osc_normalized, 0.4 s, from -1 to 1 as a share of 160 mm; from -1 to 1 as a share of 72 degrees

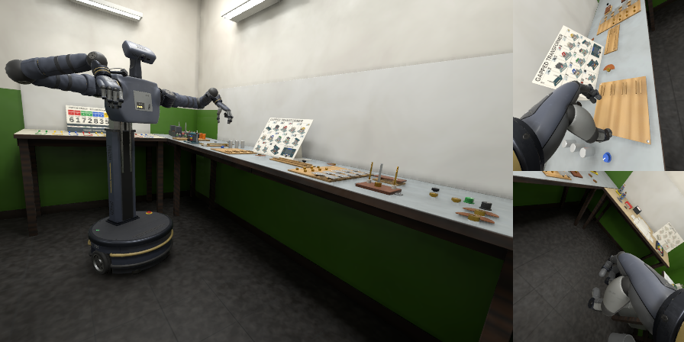R 455 -396 1038, 0 0 -100, 99 -14 0, 14, tips 18 26 106, 17 67 108, 7 43 74, -10 40 66, -22 39 59. L 455 393 1027, 0 0 -100, -99 -14 0, 65, tips 15 -7 124, 23 -87 126, 6 -87 126, -10 -41 66, -21 -39 59. Base. Camera 1451 -1026 1025, -44 88 -19, 89 46 8

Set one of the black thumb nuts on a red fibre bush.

[0.003, 0.001, 0.001, 0.000, 0.000, 0.000, 0.72, 0.000, 0.000, 0.000, 0.000, 0.000, 0.000, 0.000, 0.000, 0.000, 0.000, 0.000, 0.000, 0.000, 0.000, 0.000, -0.003, -0.002, 0.002, 0.000, 0.000, 0.000, -0.36, 0.000, 0.000, 0.000, 0.000, 0.000, 0.000, 0.000, 0.000, 0.000, 0.000, 0.000, 0.000, 0.000, 0.000, 0.000, 0.127, -0.001, -0.008]
